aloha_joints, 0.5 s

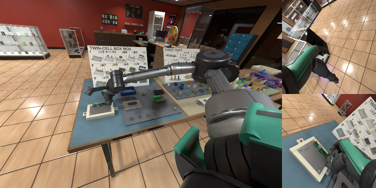R joints 121 58 -120 118 56 -58 75, 535 -195 36, 5 1 -100, 100 -4 5, 0, tips 18 36 106, 19 56 108, 7 45 72, -9 41 65, -21 40 59. L joints 109 68 -61 106 69 -112 58, 477 359 298, 0 0 -100, -85 -53 0, 96, tips 15 12 123, 21 -106 124, 4 -106 125, -13 -107 122, -28 -104 102. Torso joints 233. Base. Head -40 30. Camera 130 -59 400, 59 -56 -59, -64 -76 9
[1.905, 1.182, -1.059, 1.852, 1.199, -1.946, 1.009, 1.00, 0.015, 0.012, 0.123, 0.021, -0.106, 0.124, 0.004, -0.106, 0.125, -0.013, -0.107, 0.122, -0.028, -0.104, 0.102, 2.109, 1.010, -2.098, 2.062, 0.974, -1.019, 1.314, 0.00, 0.018, 0.036, 0.106, 0.019, 0.056, 0.108, 0.007, 0.045, 0.072, -0.009, 0.041, 0.065, -0.021, 0.040, 0.059, 0.233, 0.000, 0.000, 0.000, -0.704, 0.522]

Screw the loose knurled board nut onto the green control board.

[1.906, 1.182, -1.059, 1.852, 1.199, -1.947, 1.009, 1.00, 0.015, 0.012, 0.123, 0.021, -0.106, 0.124, 0.004, -0.106, 0.125, -0.013, -0.107, 0.122, -0.028, -0.104, 0.102, 2.108, 1.010, -2.099, 2.063, 0.972, -1.019, 1.316, 0.02, 0.010, 0.035, 0.105, 0.026, 0.058, 0.108, 0.007, 0.045, 0.071, -0.009, 0.041, 0.065, -0.020, 0.040, 0.058, 0.233, 0.000, 0.000, 0.000, -0.703, 0.523]
